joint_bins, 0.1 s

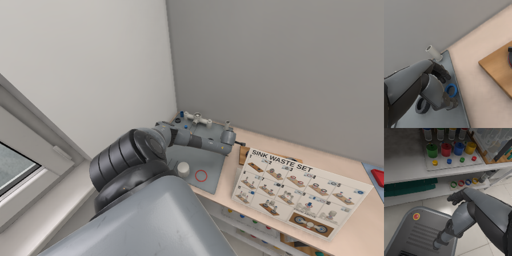R joints -15 13 -32 53 -149 16 -162, 191 -65 586, -37 37 -85, 90 -9 -43, 96, tips 17 -13 122, 29 106 123, 6 107 125, -18 107 121. L joints 27 48 -56 76 14 -57 95, 606 364 849, 1 0 -100, -75 -66 0, 52, tips 17 -13 124, 27 -81 125, 6 -82 125, -13 -41 67. Torso joints 814. Base. Head 54 46. Camera 97 65 1571, 41 56 -72, 81 -59 0

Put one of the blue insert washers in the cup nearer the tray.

128 128 128 128 128 128 128 255 128 128 128 128 128 128 128 128 128 128 128 128 128 127 128 127 128 129 128 139 128 128 128 128 128 128 128 128 128 128 128 128 128 128 128 128 128 128
